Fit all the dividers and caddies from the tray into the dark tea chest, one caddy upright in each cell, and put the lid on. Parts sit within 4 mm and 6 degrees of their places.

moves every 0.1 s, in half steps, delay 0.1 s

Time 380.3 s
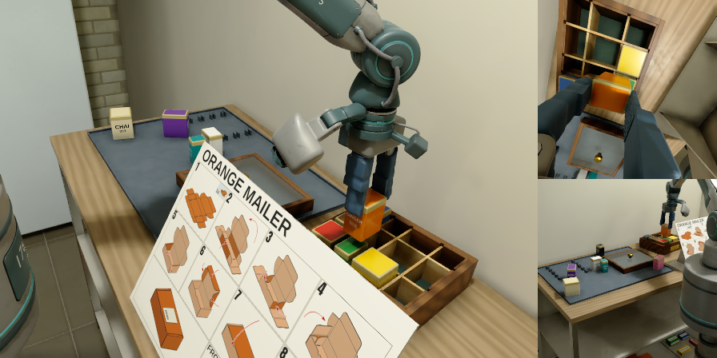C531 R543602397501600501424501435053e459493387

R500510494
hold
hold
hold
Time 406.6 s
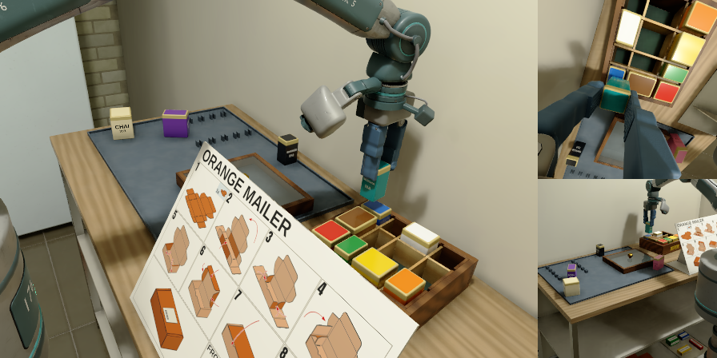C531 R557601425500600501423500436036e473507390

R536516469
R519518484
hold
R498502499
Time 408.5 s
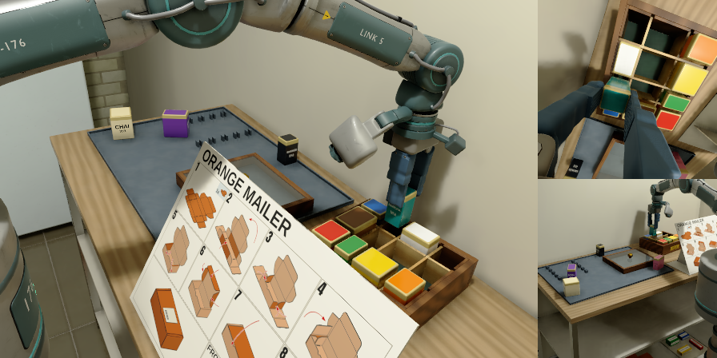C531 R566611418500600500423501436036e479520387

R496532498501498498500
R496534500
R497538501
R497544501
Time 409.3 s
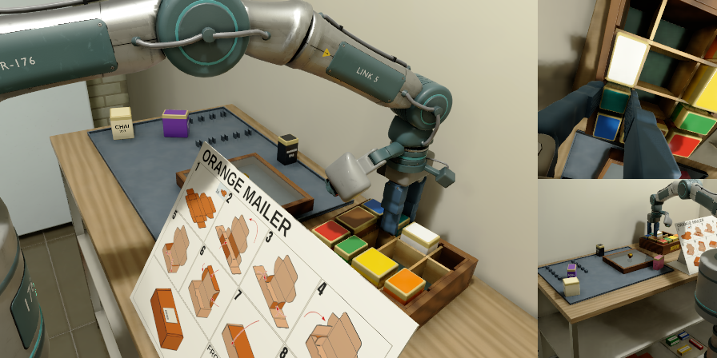C531 R567625418501600501424501435036e481529388

hold
hold
R496498498500500500510
R496498498500500500506
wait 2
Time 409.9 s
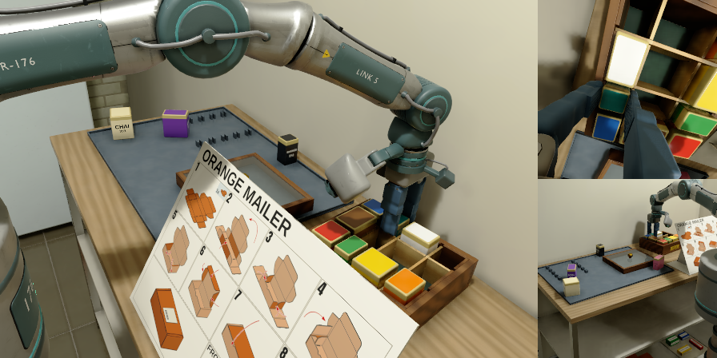C531 R567626418501600501424501435043e481529388

R496486500
R494470498
R491450505
R484436519
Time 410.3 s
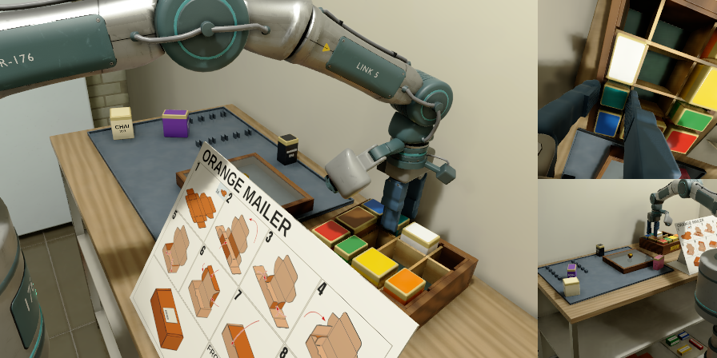C531 R566622418501600501424501435043e481527388

R472440547500498500506
R457458573501494498500
R449478594502482496500
R448488597503464493500
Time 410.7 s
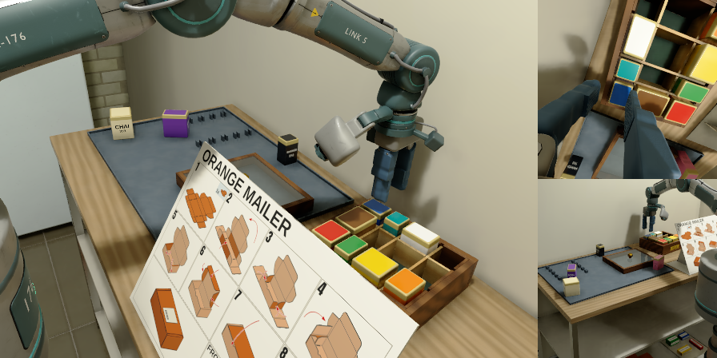C531 R560612429502600501426502433043e477518392

R450492596506450490500
R452492593506442485500
R452494591505438483500
R452494591503436482500
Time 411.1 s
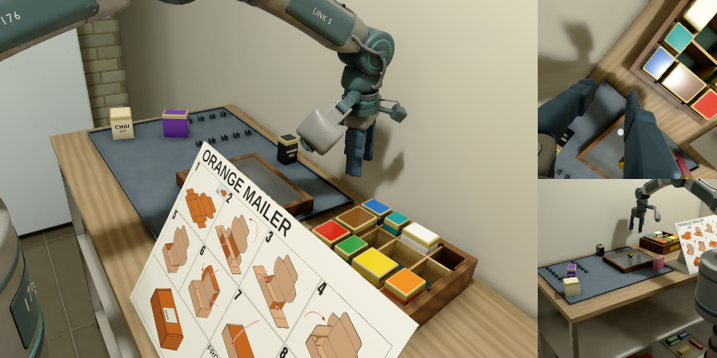C531 R551611449510599506455510411049e470511401

R455494590503436482500
R455494590501436481500
R453492589500438478500
R453492589498438478500
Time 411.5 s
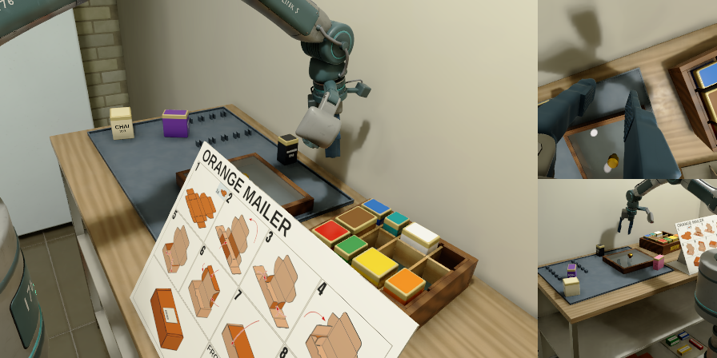C531 R542611469519597513501513401049e462506408

R455492590496440477500
R455494590495440476500
R452494591494448478500
R453496589496460483500
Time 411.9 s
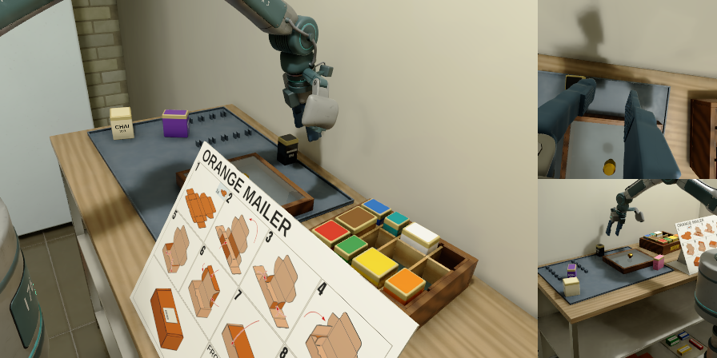C531 R533610488528594519545505411049e455505417

R456500582498476488500
R464508567
R472512547501498498500
R483516526
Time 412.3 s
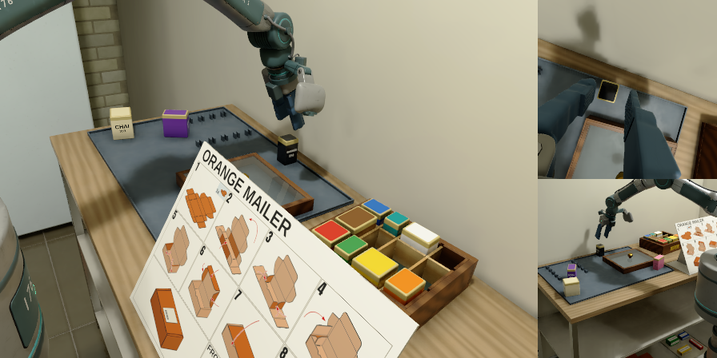C531 R525611504531593521558500418049e449509425

R492512510
hold
hold
hold
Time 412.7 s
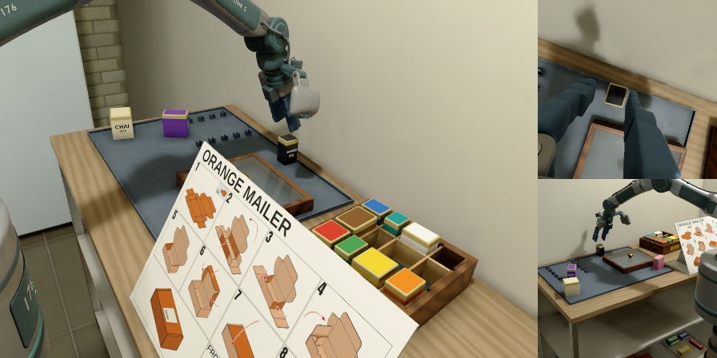C531 R524614507531593522558500418049e448513427

hold
hold
R502496496
R502496494
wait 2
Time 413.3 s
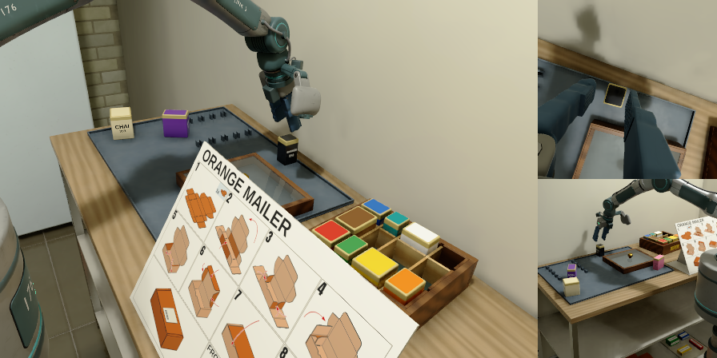C531 R524614507531593522558500418049e448513427

hold
R499512497
R501528498
R503542499
R503544499
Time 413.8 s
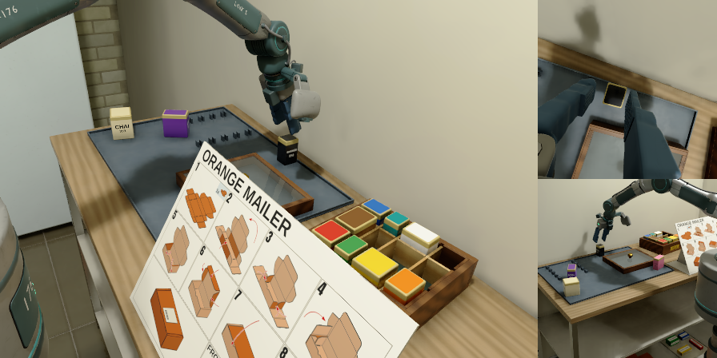C531 R524616507531593522558500418049e449515428

R498538499
R496526500
R496512500
hold
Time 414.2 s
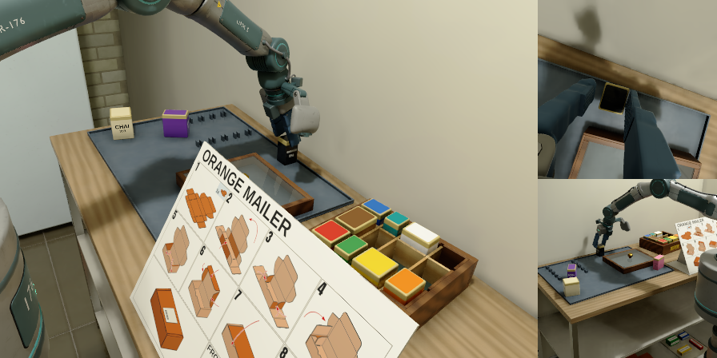C531 R525625508531593522558500418049e450521429

hold
R499496497500498500460
R499496497500498500460
R499496497500500500460
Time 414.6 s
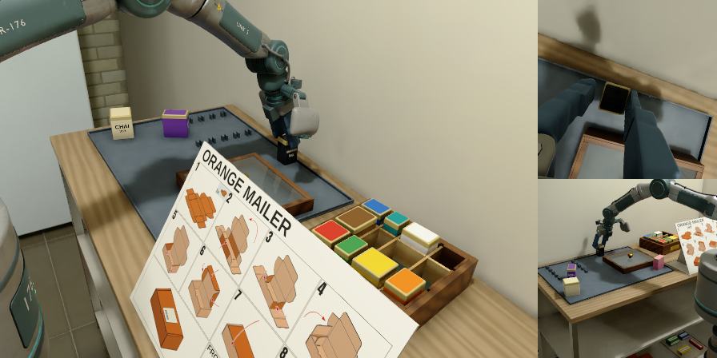C531 R525626508531593522558500419049e450521429

hold
R499496497501500498463
hold
hold
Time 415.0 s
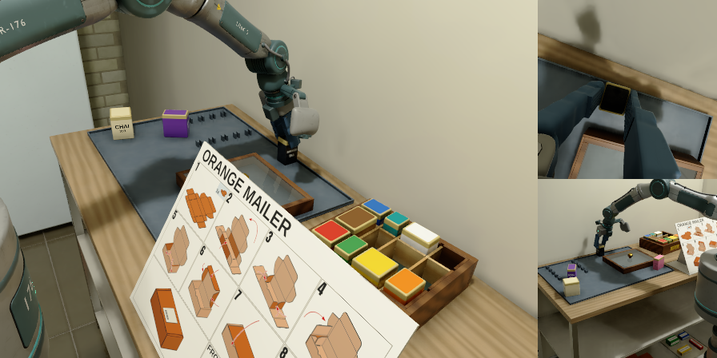C531 R525626508531592522558499419036e450521429

hold
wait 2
R499480497
R499460497
R499436497
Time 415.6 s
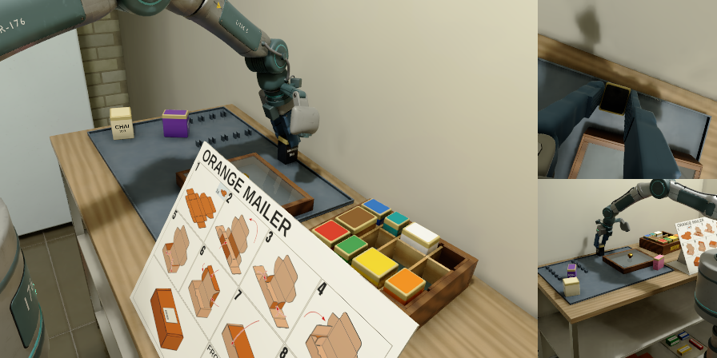C531 R525622508532592522558499419036e450519429

R499422493
R510410476
R526412452499502502500
R543436425501508503500
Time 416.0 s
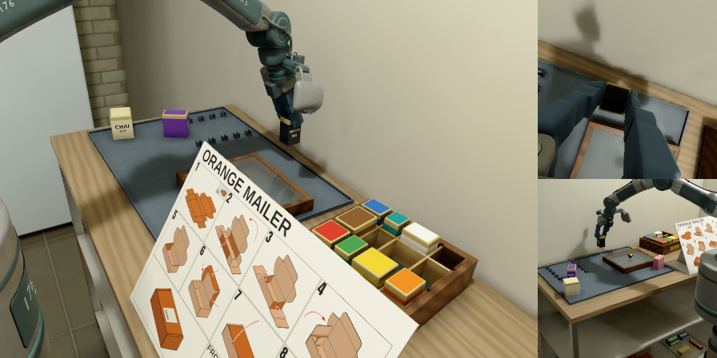C531 R526608505532592522558499419036e448511426

R554466405502516501500
R558486394500528500500
R559492392498540499500
R559494392498550499500
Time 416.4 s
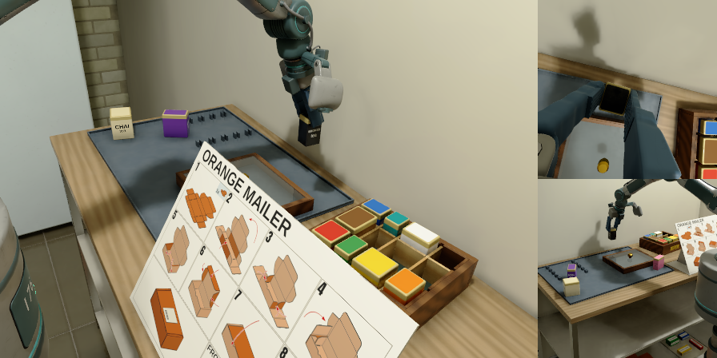C531 R537602486534592518546501411036e452501417

R559494392500554500500
R560494390500556500500
R560494390500556500500
R559494392498556499500
